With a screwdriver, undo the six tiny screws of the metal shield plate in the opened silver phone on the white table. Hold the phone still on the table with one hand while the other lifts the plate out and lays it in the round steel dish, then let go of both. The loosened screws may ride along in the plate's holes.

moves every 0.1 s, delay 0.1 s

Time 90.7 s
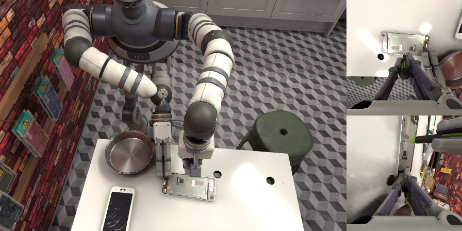C554 R496680328505555417504417445000e433626397 L515665325500600500400500506010e532614390

hold
hold
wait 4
L500504500500477500500
L500504500500454500500
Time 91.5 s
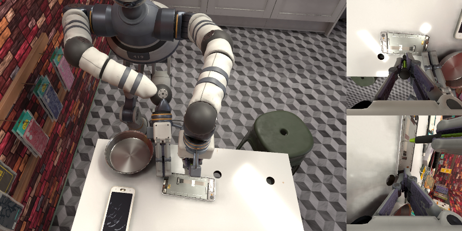C554 R496680328505555417503417445000e433626397 L515665325500600500400500507010e532614390

L500504500500442500500
L500504500501441500500e500500500
L500504500501441500500
L500504500500441500500
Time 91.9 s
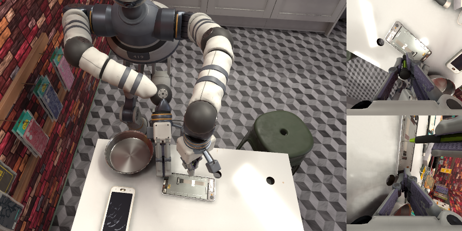C554 R496680328505555417503417445000e433626397 L515665325500600500420500440010e532612391

L500504500500442500500
L500504500501441500500
L499504500501441500500
L499504500501441499500
